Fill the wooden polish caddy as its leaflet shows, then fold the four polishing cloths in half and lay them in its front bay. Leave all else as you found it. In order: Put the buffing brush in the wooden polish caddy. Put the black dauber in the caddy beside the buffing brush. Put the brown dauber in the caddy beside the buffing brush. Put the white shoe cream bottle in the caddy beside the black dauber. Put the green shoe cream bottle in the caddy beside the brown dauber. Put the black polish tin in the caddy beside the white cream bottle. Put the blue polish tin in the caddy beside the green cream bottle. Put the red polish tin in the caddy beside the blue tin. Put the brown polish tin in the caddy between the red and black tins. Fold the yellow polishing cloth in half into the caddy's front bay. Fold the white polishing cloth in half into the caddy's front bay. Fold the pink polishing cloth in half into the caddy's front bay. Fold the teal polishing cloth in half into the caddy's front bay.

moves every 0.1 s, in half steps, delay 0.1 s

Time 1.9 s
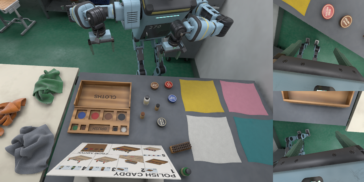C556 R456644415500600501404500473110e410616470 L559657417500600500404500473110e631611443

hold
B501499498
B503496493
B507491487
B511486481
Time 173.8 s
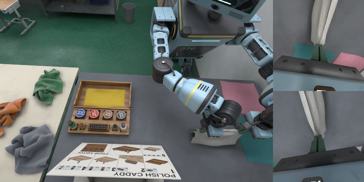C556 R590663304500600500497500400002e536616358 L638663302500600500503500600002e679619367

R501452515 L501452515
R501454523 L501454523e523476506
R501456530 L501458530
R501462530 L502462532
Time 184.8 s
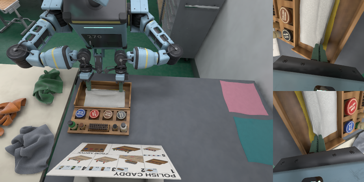C556 R434683373499591459498459409002e358630386 L483684371498591458503542591002e560638408

R500506506 L501506509
hold
hold
hold
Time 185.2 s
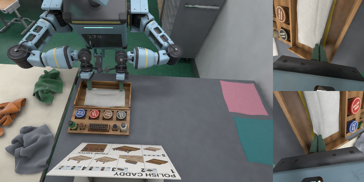C556 R434685374499591458498458409002e358630386 L483685373498591458503542591002e560638408

R500500500500500500518 L500500500500498500518
hold
hold
hold
hold
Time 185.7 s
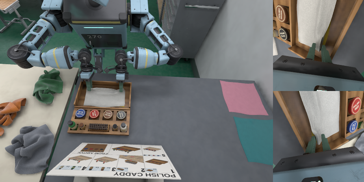C556 R434685374499591458498458409020e358630386 L483685373499591458502542591020e560638408

hold
R499496502 L500498500
R501492504 L501492503
R500486506 L500484506e501486496
R501480511 L499480510
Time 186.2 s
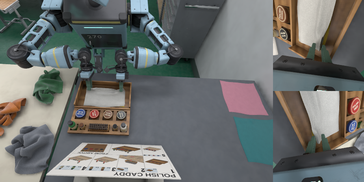C556 R434683375499591458498458409020e358629386 L483683373499591458502542591020e560637407

R500474513 L500476513
R501472511 L500474513
R501474511 L501472511
R501472511502500501500 L499470508503500499500
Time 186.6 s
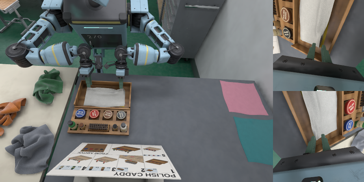C556 R434677377499591458498458409020e359627385 L483677376499591458502542591020e561634407

R499462502508500501500 L499462502509500499500
R499452491517500499505 L501452492517500499508
R494452479523500499500 L513450481523500499500
R488458473523500499505 L526456473523502499515
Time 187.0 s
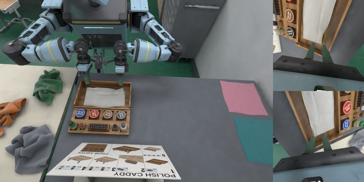C556 R434668376499595469498469405025e357622385 L484668375499595468502532595028e560628405

R483470469520502498500 L547470467519500500500
R477484467515502499504 L565486465515500499512
R476494471513500500500 L573496463513502500500
R476498471510500501504 L576498462511502499511e534488530
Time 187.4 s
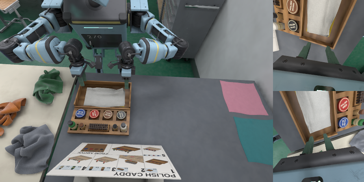C556 R429663369500598481497481402033e353620387 L497663367499598481503519598052e566626410

R474498470510502501500 L576500462511500499500
R472498470511502499504 L576498462509500499512
R473500468509502499500 L575500464509500499500
R475500468509500499504 L575498464511500499512
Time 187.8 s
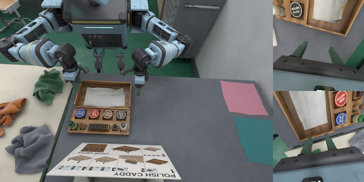C556 R424663362500599489496489401041e350620388 L514663359500599489504511599075e571624415

R474500470511500499500 L576498462511500499500
R472500470511502499503 L576498462509502499510
R474498470510502501500 L571498465509502499500
R477498473508500501500 L565498469509500499503
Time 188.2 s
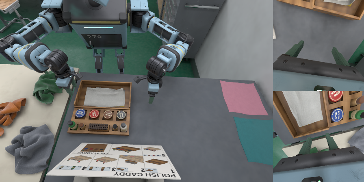C556 R418663356500600497495497400048e348621389 L530663351500600497505503600097e572623416

R485498480504500499500 L547500478507500498500
R491500489504500499500 L528500486
R495500496502500501500 L513500494
hold
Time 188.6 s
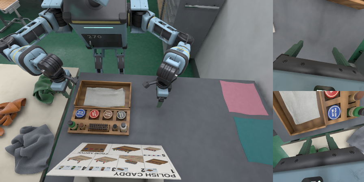C556 R415663353500600501495501400048e348621389 L537663347500600500505500600100e571623415

hold
hold
L490500505502500501496
L478500509502500501481e499492497
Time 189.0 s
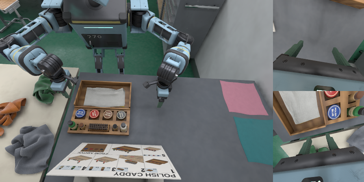C556 R415663353500600500495500400048e348621389 L536663347500600500505500600096e571623415

Re500492500 L458502518503500499500
L442502527504498499482
L430504531506498500500
L428506533506498500480
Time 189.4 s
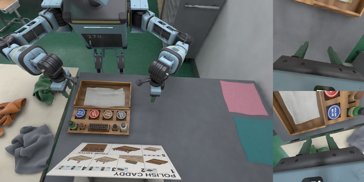C556 R415663353500600500495500400048e348620389 L525663353501600503504497600063e569622413

L423504533506500500500
L423504535508500501480
L425504536e474500477
L425504534506498502480e474484477
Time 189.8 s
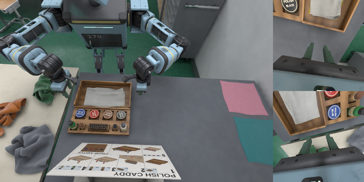C556 R415663353500600500495500400048e348620389 L508664360501600508504492600029e564623408

L425502534508498501500e470486475
L426504532506500500485e465496473
L435510529506500500500
L447516526506500500500
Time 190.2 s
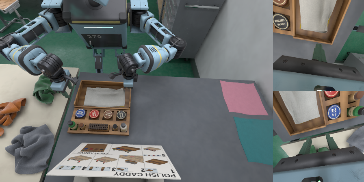C556 R415663353500600500495500400048e348620389 L493666368501599513503487599000e557622402

L466526520506500502500
L478536514504500501500
L488538511504500501500
L490536509
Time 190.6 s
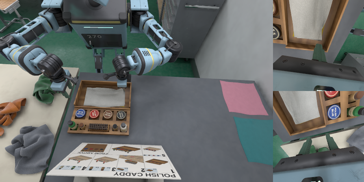C556 R415663353500600500495500400048e348620389 L487673371500599516503484599000e554626401

L494526506502500501500
L496516505
hold
hold
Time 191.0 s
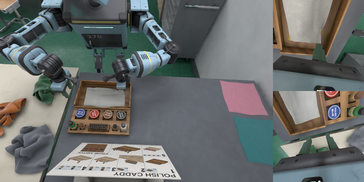C556 R415663353500600500495500400048e348620389 L486677372500599517503483598000e553628401

L500500500
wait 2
L499504502
L499508504
L501510504
L501512504
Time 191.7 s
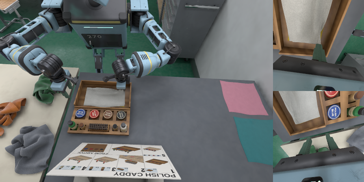C556 R415663353500600500495500400048e348620389 L486678373500599517503483598000e553629401

L501512504
L501510504
L501510504501498498500
L501510504
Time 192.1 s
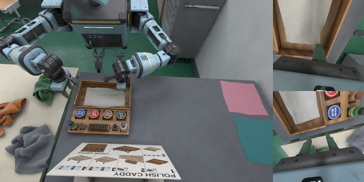C556 R415663353500600500495500400048e348620389 L486680374500599517503483598000e554630401

L500510506
L500508506
L500508506
L500508506
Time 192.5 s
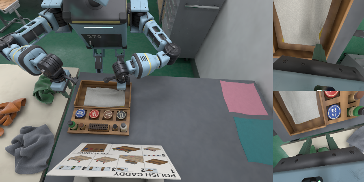C556 R415663353500600500495500400048e348620389 L486682375501598517502483598000e554632402

L499510508
L499510508
L502510507
L502508507
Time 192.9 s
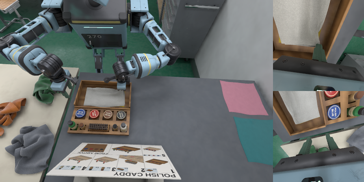C556 R415663353500600500495500400048e348620389 L486684377501598517502483598000e555633402

L500508506
L500510506
L500510506e504498501
L500508506
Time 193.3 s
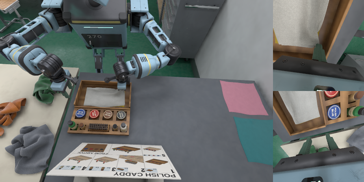C556 R415663353500600500495500400048e348620389 L486686378501598517502483598000e555633403

L500508506
L500508506
hold
hold
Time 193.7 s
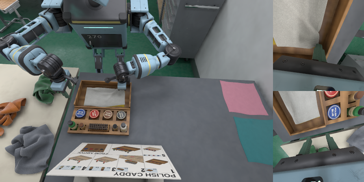C556 R415663353500600500495500400048e348620389 L486688380501598517502483598000e556634403

hold
L501494498
L501484498
L499470497497502501500
L499458496
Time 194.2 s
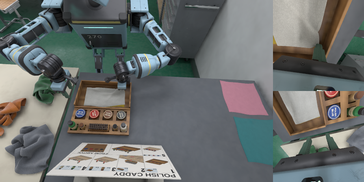C556 R415663353500600500495500400048e348620389 L486685379501598517502483598000e556632403

L500452494498500499500
L503450492498500499510
L510450489496500501508
L523456482496500501520
